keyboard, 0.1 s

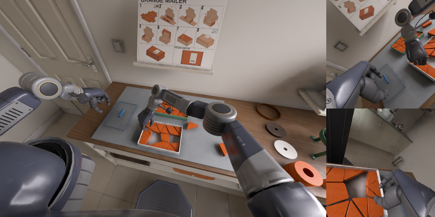R -90 581 338, 0 100 0, -75 1 -66, 12, tips 15 27 125, 15 65 125, 7 44 74, -10 40 66, -22 39 59. L -288 405 348, 1 100 0, -39 0 -92, 22, tips 15 -21 125, 15 -73 126, 6 -43 74, -10 -40 66, -21 -39 60. Base. Head 13 50. Camera 668, 0 77 64, 100 0 0

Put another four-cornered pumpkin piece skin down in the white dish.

R> r1 x1 L> x1
